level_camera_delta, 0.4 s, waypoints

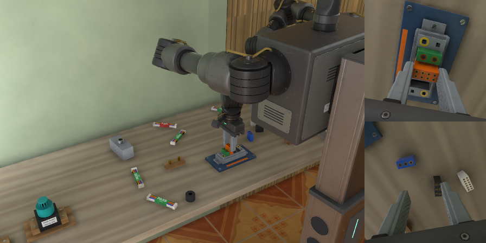R 290 746 1325, 0 100 0, -24 0 97, 44. L 161 791 1150, 0 100 -1, -50 0 87, 33. Base. Camera 858, -1 51 86, 100 3 0

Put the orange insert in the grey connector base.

R500500500 L500511500500500500467 B500500500
